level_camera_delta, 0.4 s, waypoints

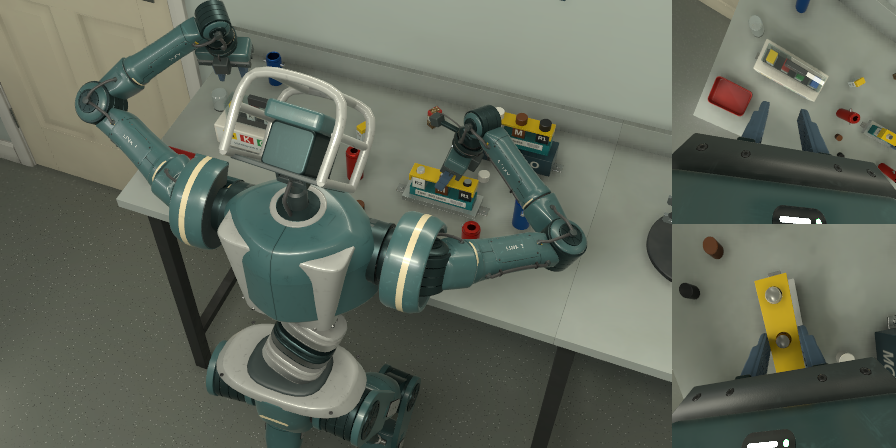R 172 1499 1367, -33 94 13, 39 1 92, 39. L -284 1284 1490, 4 95 31, 99 0 -13, 40. Base. Camera 2424, -4 77 64, 100 5 0

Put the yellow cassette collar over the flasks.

R500507500500500500495 B500500500
